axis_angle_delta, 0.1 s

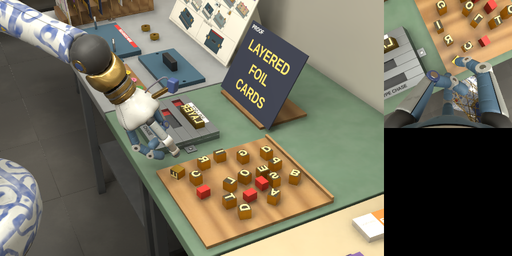R 452 -151 53, 34 -40 -85, -94 -24 -26, 35, tips 0 28 103, 21 12 147, -22 12 146. Base. Camera -186 -798 689, 62 56 -54, 65 -76 -4

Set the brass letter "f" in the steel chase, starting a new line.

position: -0.1 -1.2 0.1; rotation: 0.77 -0.63 -0.10 15.7; gripper: 3.6; thumb: 0.0 0.0 0.0; index: 0.0 0.0 0.0; middle: 0.0 0.0 0.0
